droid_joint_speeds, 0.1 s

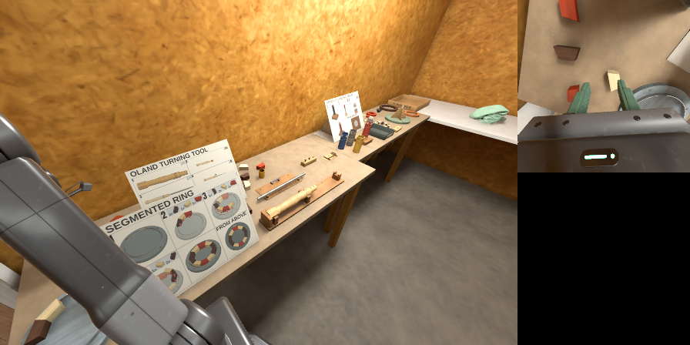R joints -25 43 75 0 62 82, 587 174 123, 0 0 -100, -84 -54 0, 44. Torso joints 453. Base. Camera -99 -52 689, 63 -49 -60, -61 -79 0

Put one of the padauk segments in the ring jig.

[0.34, 0.30, -0.54, -0.03, 0.23, -0.25, 0.60, 0.000, 0.000, 0.000, 0.00]
